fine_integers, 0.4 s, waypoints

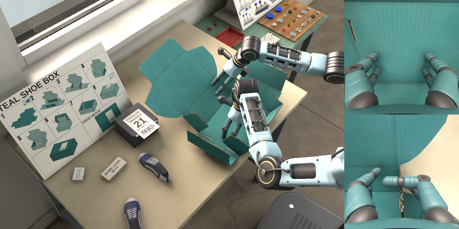R 612 -128 835, 37 0 -93, 2 -100 0, 13, tips 18 -49 131, 19 -20 95, -19 18 131, -19 -75 127. L 457 28 795, 0 0 -100, 1 -100 0, 94, tips 19 54 131, 19 -56 131, -19 -55 131, -19 55 131. Base. Camera 197 792 1866, 36 -50 -79, -80 -60 1
61186,-12780,83498,-30856,-267,-5875,1275,1842,-4850,13106,1857,-1956,9524,-1857,1835,13108,-1857,-7530,12688,45711,2767,79540,31392,227,12,9384,1886,5440,13077,1857,-5565,13059,-1857,-5494,13055,-1857,5465,13087,0,0,0

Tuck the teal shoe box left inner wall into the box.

56343,-12041,84787,-29856,-243,-9584,1303,1843,-4870,13104,1857,-1967,9513,-1857,1817,13108,-1857,-7556,12703,45597,2846,78667,31440,338,37,9315,1891,5432,13062,1857,-5367,13160,-1857,-5460,13086,-1857,5434,13125,-26,17,3
